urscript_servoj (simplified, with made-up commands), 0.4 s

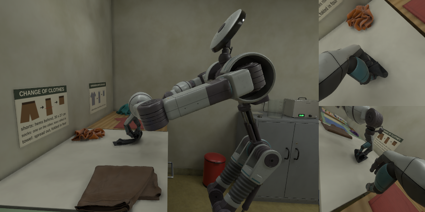R joints 68 91 -72 123 113 -14 -41, 550 -343 945, 24 25 -94, 67 65 34, 46, tips 22 25 153, 30 91 154, 6 91 154. L joints 91 19 -83 98 55 -90 82, 646 -113 888, -37 -4 -93, -93 -7 37, 8, tips 21 -39 153, 28 -67 154, 6 -67 154. Torso joints 489. Base. Camera 429 1073 1291, 5 -99 -16, -100 -5 2
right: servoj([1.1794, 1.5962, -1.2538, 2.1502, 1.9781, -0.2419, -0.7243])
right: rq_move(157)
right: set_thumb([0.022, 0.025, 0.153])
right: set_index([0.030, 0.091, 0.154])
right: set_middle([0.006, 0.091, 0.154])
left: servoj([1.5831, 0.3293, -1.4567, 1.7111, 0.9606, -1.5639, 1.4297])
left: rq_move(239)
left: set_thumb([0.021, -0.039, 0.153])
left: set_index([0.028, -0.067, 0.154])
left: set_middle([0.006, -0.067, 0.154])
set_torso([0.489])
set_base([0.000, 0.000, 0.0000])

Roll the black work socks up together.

right: servoj([1.1804, 1.5974, -1.2529, 2.1513, 1.9797, -0.2420, -0.7251])
right: rq_move(158)
right: set_index([0.029, 0.092, 0.154])
left: servoj([1.5739, 0.2863, -1.3722, 1.4875, 1.2142, -1.6134, 1.3306])
left: rq_move(255)
left: set_thumb([0.025, -0.078, 0.138])
left: set_index([0.029, -0.043, 0.143])
left: set_middle([0.006, -0.055, 0.149])
